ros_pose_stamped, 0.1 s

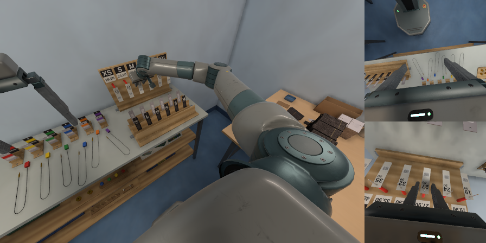R 864 -248 179, 70 -1 -71, 1 100 0, 39. L 473 131 373, 0 0 -100, 0 100 0, 128. Base. Camera 119 -47 620, 53 -39 -75, -60 -80 0
right_pose: {position: {x: 0.8638, y: -0.2484, z: 0.1792}, orientation: {x: 0.003, y: 0.925, z: -0.002, w: 0.380}}
right_gripper: {position: 0.0395}
left_pose: {position: {x: 0.4728, y: 0.1308, z: 0.3726}, orientation: {x: 0.000, y: -1.000, z: -0.001, w: 0.001}}
left_gripper: {position: 0.1280}
base: {forward: 0.0000, left: 0.0000, turn_left: 0.000}

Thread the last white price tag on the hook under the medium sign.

right_pose: {position: {x: 0.8638, y: -0.2486, z: 0.1794}, orientation: {x: 0.004, y: 0.925, z: -0.002, w: 0.380}}
left_pose: {position: {x: 0.4728, y: 0.1307, z: 0.3727}, orientation: {x: 0.000, y: -1.000, z: 0.000, w: 0.001}}
base: {forward: -0.0001, left: 0.0000, turn_left: 0.000}
